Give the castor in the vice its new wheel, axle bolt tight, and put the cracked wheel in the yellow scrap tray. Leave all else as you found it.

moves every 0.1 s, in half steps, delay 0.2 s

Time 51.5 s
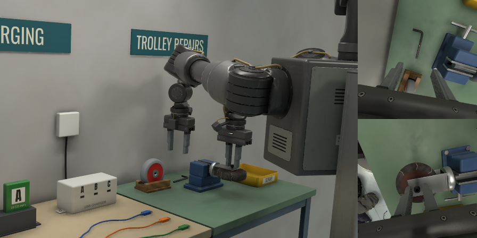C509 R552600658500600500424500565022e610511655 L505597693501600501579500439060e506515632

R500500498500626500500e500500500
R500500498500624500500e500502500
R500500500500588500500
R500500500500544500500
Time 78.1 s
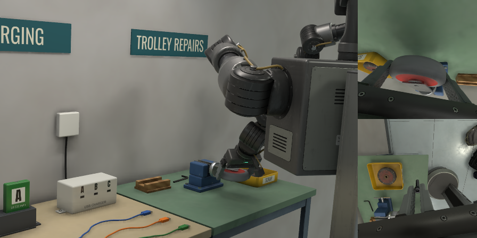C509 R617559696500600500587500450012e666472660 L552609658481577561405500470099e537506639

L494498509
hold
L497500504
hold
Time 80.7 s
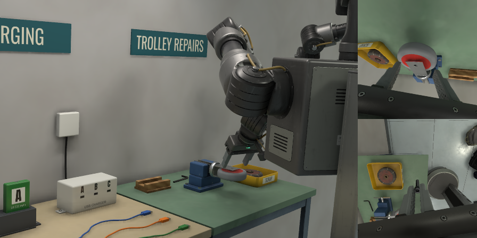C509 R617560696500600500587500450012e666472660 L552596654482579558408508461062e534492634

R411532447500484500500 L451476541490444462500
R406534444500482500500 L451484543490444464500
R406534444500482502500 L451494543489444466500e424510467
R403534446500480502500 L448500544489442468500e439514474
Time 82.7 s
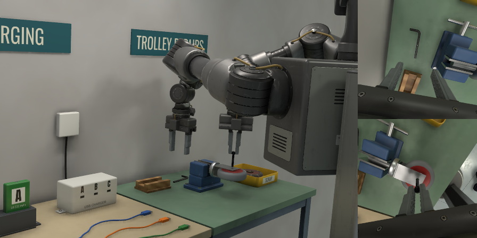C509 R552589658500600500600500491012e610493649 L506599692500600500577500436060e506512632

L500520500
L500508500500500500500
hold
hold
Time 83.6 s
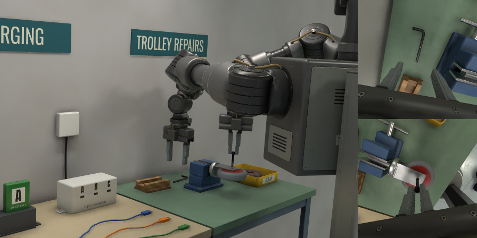C509 R552589658500600500600500491012e610493649 L505607693500600500579500439060e507519633

R502512500
R500512500
R500512500
R500512500
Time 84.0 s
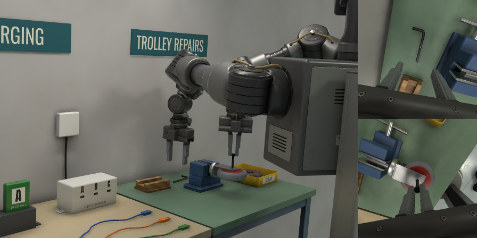C509 R552590658500600500600500491012e609494648 L505607693500600500579500439060e507519633

R500512500
R500514498
R500514498
R500512500
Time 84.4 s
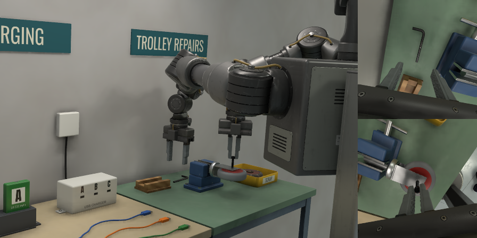C509 R552593658500600500600500491012e608496649 L505607693500600500579500439060e507519633

R500512500
R500512500
R500512500
R500512500
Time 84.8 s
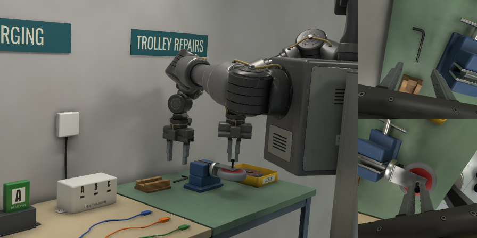C509 R552596658500600500600500491012e608497649 L505607693500600500579500439060e507519633

R500512500
R502512500
R502510500
R500508498
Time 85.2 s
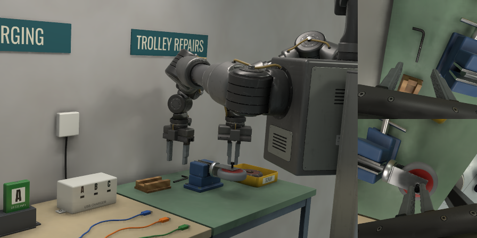C509 R552598658500600500600500491012e608499649 L505607693500600500579500439060e507519633

R500506498
hold
R500500500
hold
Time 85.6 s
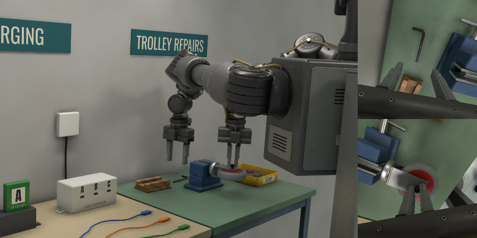C509 R552600658500600500600500491012e607500650 L505607693500600500579500439060e507519633

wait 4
R500500500502548500500 L500512500500500500464
R500500500502596500500 L500526500
R500500500500630500500 L502548500
R500500500500632502500 L502560500500502500500
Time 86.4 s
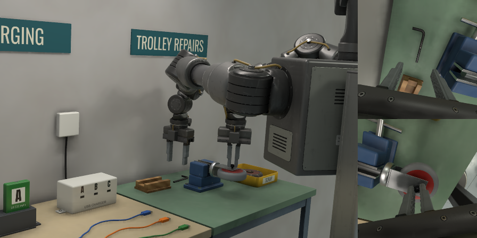C509 R552600658501600501597500474012e607501650 L505608693500600500579500439052e507519633

R500500500500632502500 L500568498
R498500500500632500500 L500562500
R498500500500634500500 L500548500
R498500500500634500500e503520507 L502534500
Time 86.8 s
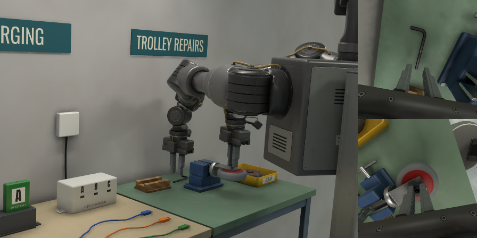C509 R552600658500600500543500410012e609507653 L505620693500600500579500438024e509527634

R500500500500634502500e503506505 L500520500
R500500500500634502500e502500502 L498512500
R500500500500632500500e504500503
R500500500500634500500e500500500 L500502500500500500476
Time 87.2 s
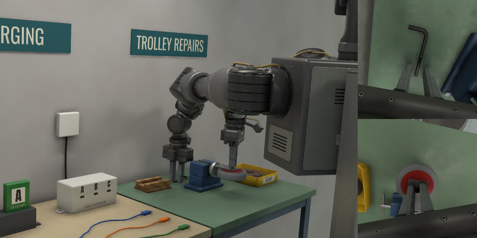C509 R552600658500600499458500409012e610511655 L505626693500600500579500438024e511532635

R500500500500634500500e500498500
R500500500500634500500e502504502
R500500500500632500500e498502500
R500500500500634500500e500500500
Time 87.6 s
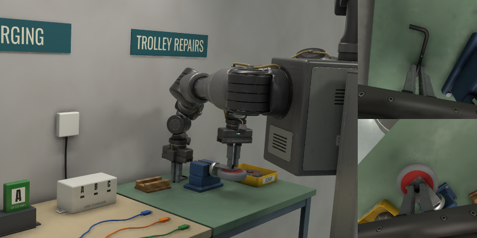C509 R552600658500600499403500474012e610511655 L505626693500600500579500438006e511533635

R500500500500634500500e500500500
R500500500500632500500e500500500
R500500500500634500500e496498497
R500500500500632500500e496498497
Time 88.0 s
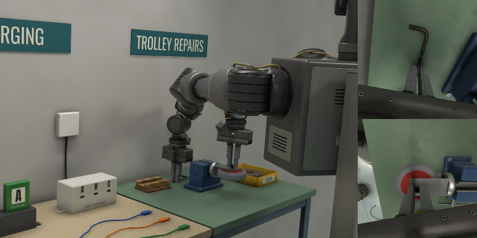C509 R552600658499600500412500548012e610512655 L505626693500600500579500438006e511533635

R500500500500634500500e498504500
R500500500500634500500e500500500
R500500500500634500500e496500497
R500500500500626500500e496500497
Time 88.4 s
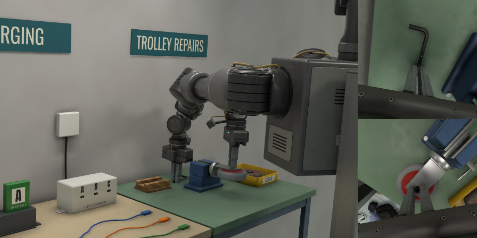C509 R552600658500600500480500598012e610512655 L505626693500600500579500438006e511533635

R500500500500586500500
hold
R500500500500508500500
hold
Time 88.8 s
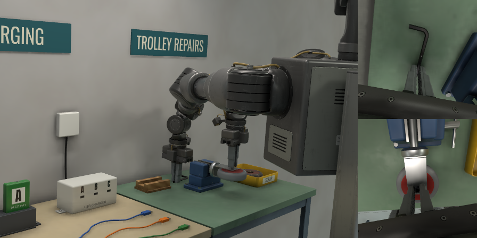C509 R552600658500600501557500582012e610512655 L505626693500600500579500438006e511533635

hold
R500500500500502500510 L502492498
R500500500500494500500 L502480498
R500500500500454500500 L500456498500498498500
R500500500500410500500e495474491 L497434495503496496500
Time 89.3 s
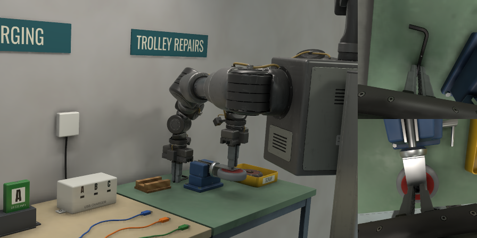C509 R552600658500600501558500581012e610512655 L505626693500600500579500438006e511533635

R500498498500382500500 L494416487506490489500
R500498498500374500500 L492408474507482479500
R500498498500374500500 L488402464511474467500
R500500498500374500500 L487398457512470461500
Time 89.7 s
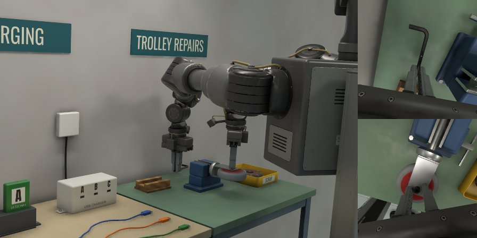C509 R552600658500600500505500600022e609508654 L505613691504600502581498442006e504524632

R500500500500374500500e495482491 L486404451511468457500
R500500500500372500500e499492496 L487412443509468455500
R500500500500374500500e500502500 L491436428507468455500
R500500500500374500500e502504502 L494458412505468454500
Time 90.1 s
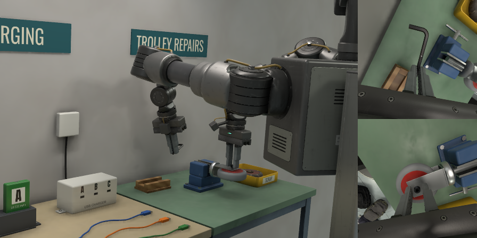C509 R552600658500600500430500571022e609504652 L502595683527596513589481458006e481516616

R500500498500374500500e500500500 L497480396502470452500
R500498498500374500500e500498500 L498490390500472449500
R500498498500374500500e500500500 L502492389500474449500
R500498500500374500500e500500500 L510492388498474449500
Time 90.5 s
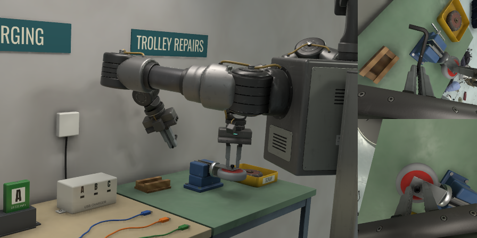C509 R552600658500600500400500496022e609504652 L501587667549584524586457475006e461520592

R502500500500374500500e498498498 L526492391496476449500
R502500500500374500500e498498498 L541494395494478448500
R502500500500374500500e500500500 L555494397493480446500
R500500500500374500500e500500500 L565492399493482446500
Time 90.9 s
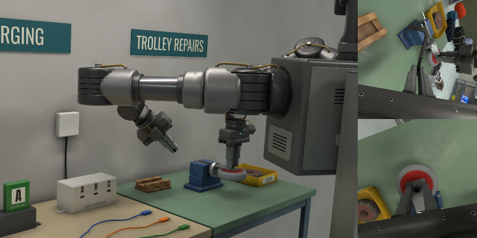C509 R552600658500600500435500424022e608504652 L504586646568565533571431489006e450529563

R502500502500372500500e502498500 L569490400491482446500
R500500500500374500500e500502500 L571488402491486446500
R502500500500374500500e500502500 L577484413489488443500
R500500500500374500500e502504502 L585480429489490443500
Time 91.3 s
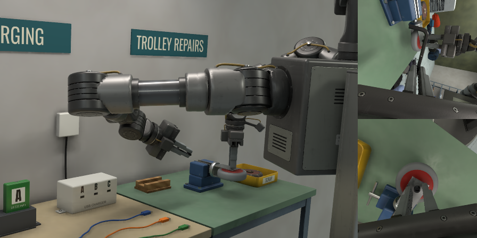C509 R552600658501600500512500401022e608503651 L515584628582541540545411500006e449532540

R500500502500374500500e500500500 L593476452489492445500
R500500502498382500478e500496498 L594472471488496449500
R502500500500420500500 L580476485490498460500
R502500500500462500500 L554482491494498473500
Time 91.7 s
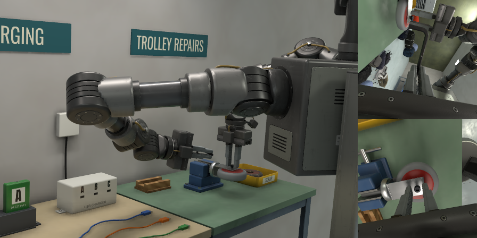C509 R552600658500600500581500442022e608504652 L532580615589513543510401509006e450534531

L527492494
R500500500500508500500 L511496496499500494500
R500500500500548500500 L502500498
R500500500500592500500
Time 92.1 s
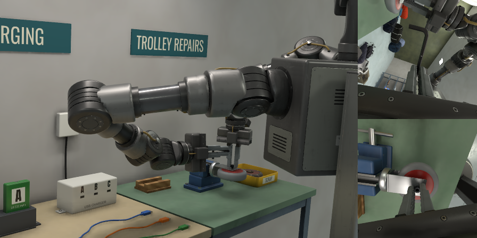C509 R552600658500600500594500465012e608503651 L541577613590500544494401512006e450539536

R500500500500620500500
R500500500500626500500
R500500500500628500500
R500500500500628500500
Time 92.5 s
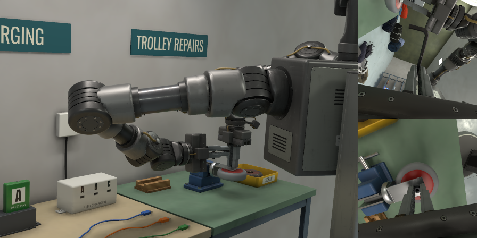C509 R552600658501600500558500419012e609506653 L541577613590500544493401513006e450539536

R500500500500628500500e505514507
R500500500500626500500e504500503
R500500500500628500500e502494500
R500500500500628500500e504502503
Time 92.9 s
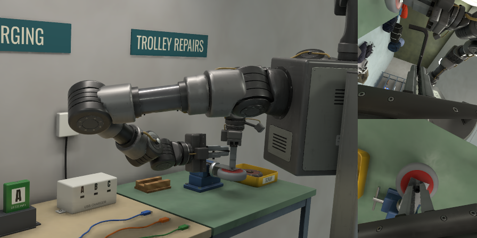C509 R552600658500600499479500402012e610512655 L541577613590500544493401513006e450539536

R500500500500628500500e504500503
R500500500500628500500e504500503
R500500500500628500500e504500503
R500500500500628500500e500500500
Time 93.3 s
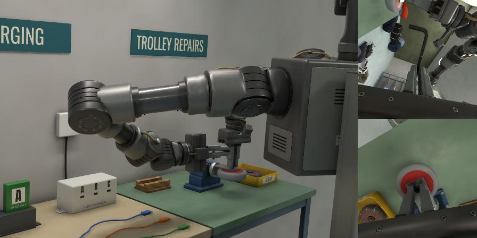C509 R552600658500600499413500451012e610512655 L541577613590500544493401513006e450539536

R500500500500628500500e500500500
R500500500500628500500e500500500
R500500500500628500500e498502500
R500500500500628500500e498502500
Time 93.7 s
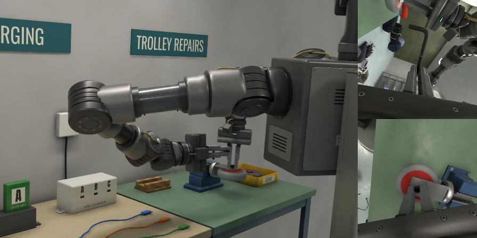C509 R552600658500600500405500532012e610512655 L541577613590500544493401513006e450539536

R500500500500628500500e498502500
R500500500500628500500e496500497
R500500500500626500500e498496498
R500500500500628500500e496500497
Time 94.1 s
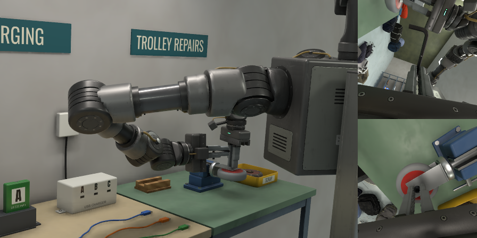C509 R552600658500600500451500587012e610512655 L541577613590500544493401513006e450539536

R500500500500628500500e498504500
R500500500500622500500
R500500500500582500500
R500500500500538500500
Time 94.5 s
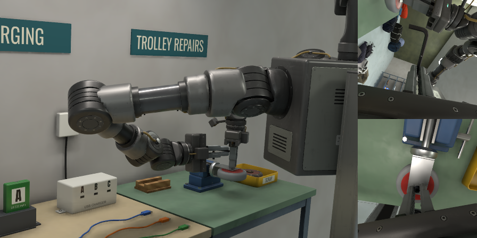C509 R552600658500600500532500595012e610512655 L541577613590500544493401513006e450539536

hold
hold
hold
R500500500500498500510
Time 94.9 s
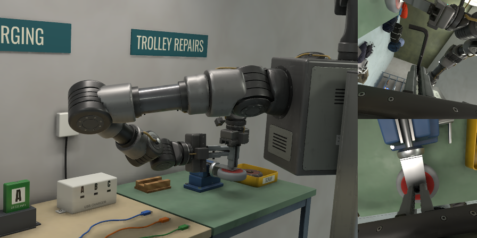C509 R552600658500600500564500577012e610514656 L541577613590500544493401513006e450539536

hold
R500500500500500500500
hold
R500500500500476500500e497488495
R500500500500430500500
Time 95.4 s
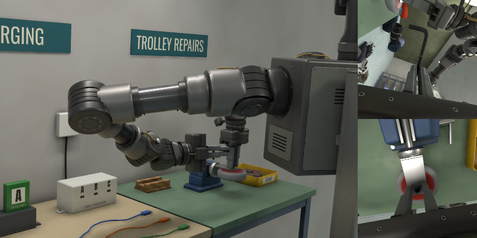C509 R552600658500600500564500577022e610514656 L541577613590500544493401513006e450539536

R500498500500392500500
R500498500500376500500
R502500500500372500500e498464489
R502500500500372500500
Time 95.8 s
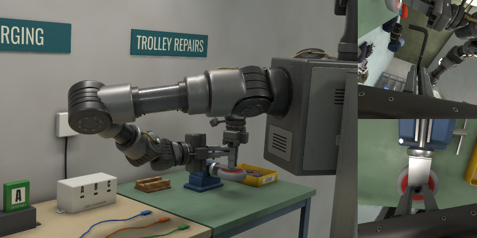C509 R552600658500600500532500595022e610511655 L541577613590500544493401513006e450539536

R502498500500372500500
R500498498500374500500e499484494
R500500500500374500500e500494498
R500500500500372500500e504502503
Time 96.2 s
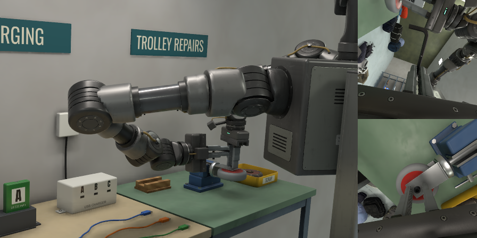C509 R552600658500600500459500591022e609505652 L541577613590500544493401513006e450539536

R500500500500372500500e500500500
R500500500500372500500e498498498
R500500500500374500500e498498498
R500500500500374500500e500500500
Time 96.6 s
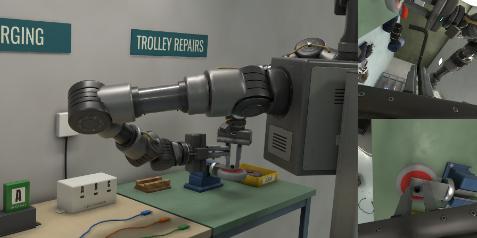C509 R552600658500600500405500531022e609504652 L541577613590500544493401513006e450539536

R500498500500372500500e500500500
R502500500500372500500e500500500
R502500500500372500500e498498498
R500500500500372500500e500500500
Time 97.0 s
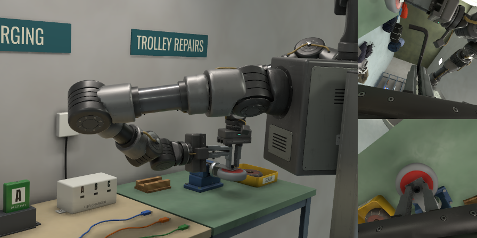C509 R552600658500600500419500442022e608504652 L541577613590500544493401513006e450539536

R500498500500372500500e500506502
R500500500500374500500e502504502
R502500500500372500500e500500500
R502500500500372500500e498496498
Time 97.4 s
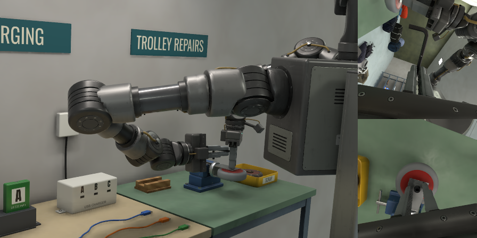C509 R552600658500600500489500401022e608504652 L541577613590500544493401513006e450539536

R500500498500372500500e500500500
R500500498500372500500e500500500
R500500500500398500478e498502500
R500498500500442500500
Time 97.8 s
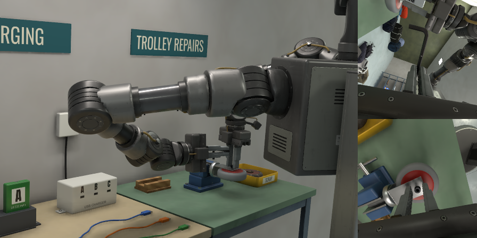C509 R552600658500600500558500419022e608504652 L541577613590500544493401513006e450539536

R500498500500480500500
hold
hold
hold
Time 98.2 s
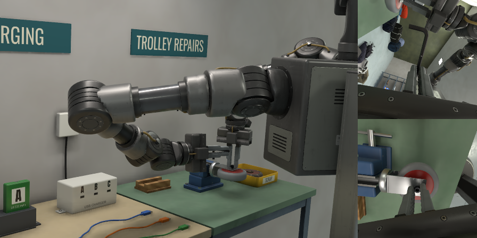C509 R552600658500600500593500462013e608504652 L541577613590500544493401513006e450539536

hold
R500500500
R500500500500526500500
R500500500500570500500
R500500500500608500500
R500500500500626500500
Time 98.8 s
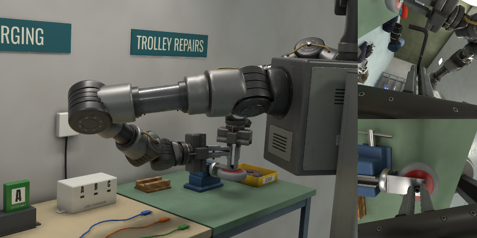C509 R552600658500600501591500459012e608504652 L541577613590500544493401513006e450539536

R500500500500628500500
R500500500500628502500e506526511
R500500500500628502500e505512507
R500500500500628500500e502506502
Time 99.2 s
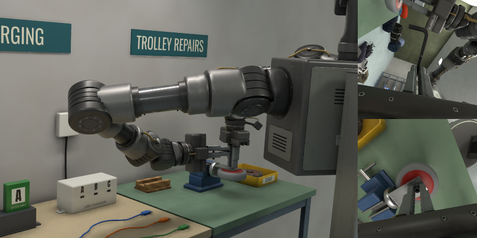C509 R552600658501600500539500408012e609510654 L541577613590500544493401513006e450539536

R500500500500628500500e504502503
R500500500500628500500e504500503
R500500500500628500500e504500503
R500500500500628500500e500500500
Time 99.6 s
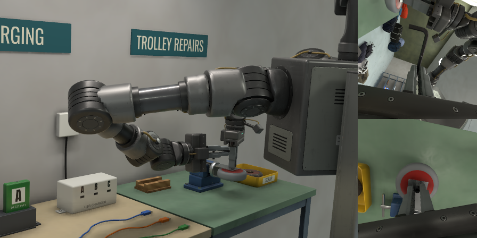C509 R552600658500600500457500410012e610512655 L541577613590500544493401513006e450539536

R500500500500628500500e500500500
R500500500500626500500e504502503
R500500500500628500500e502504502
R500500500500628500500e500500500
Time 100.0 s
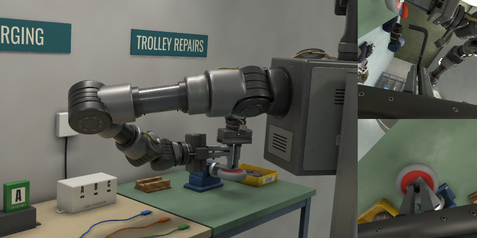C509 R552600658500600500408500462012e610512655 L541577613590500544493401513006e450539536

R500500500500628500500e500500500
R500500500500628500500e500500500
R500500500500628500500e500500500
R500500500500630500500e500500500
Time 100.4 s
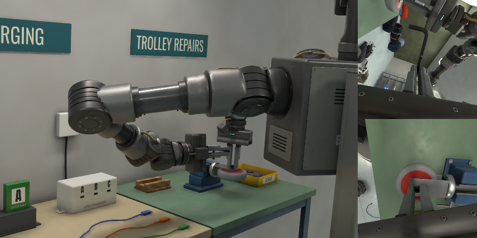C509 R552601658500600500410500543012e610512655 L541577613590500544493401513006e450539536

R500500500500630500500e496500497
R500500500500628500500e496500497
R500500500500628500500e500502500
R500500500500628500500e500500500
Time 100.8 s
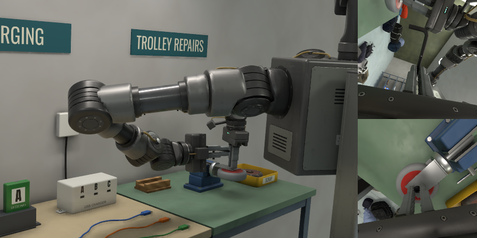C509 R552601658500600500482500598012e610512655 L541577613590500544493401513006e450539536

R500500500500604500500
R500500500500560500500
hold
hold
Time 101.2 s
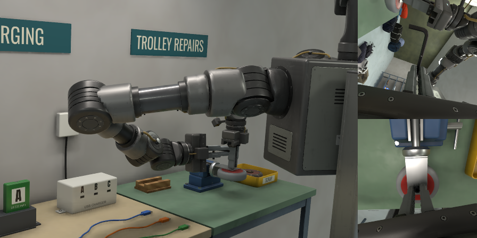C509 R552601658500600500558500582012e610512655 L541577613590500544493401513006e450539536

hold
R500500500500500500510
hold
hold
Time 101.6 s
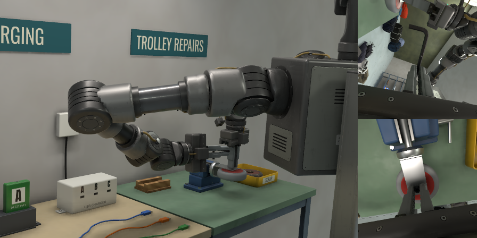C509 R552601658500600500565500576012e610513655 L541577613590500544493401513006e450539536

R500500500
R500500500500474500500e499486496
R500500500500430500500
R500498500500392500500
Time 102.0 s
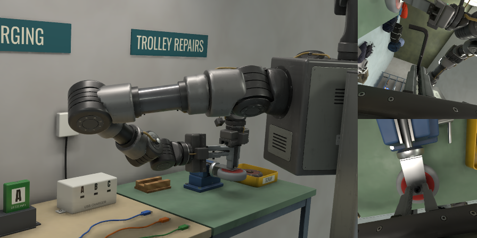C509 R552601658500600500564500576022e610513655 L541577613590500544493401513006e450539536

R500498498500376500500
R502498500500372500500e496462487
R502500500500370500500
R502500500500370500500e497478491
